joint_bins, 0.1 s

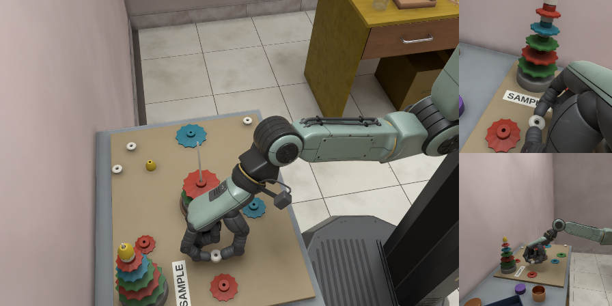R joints -14 -3 109 16 -65 16, 538 213 51, -4 43 -90, 100 9 0, 7, tips 23 37 128, 24 72 130, 8 53 77, -14 50 70. Torso joints 757. Camera 518 529 782, -1 -62 -79, -100 2 0

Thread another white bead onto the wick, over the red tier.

129 131 138 124 117 136 0 128 129 128 128 127 128 128 128 128 128 128 128 128
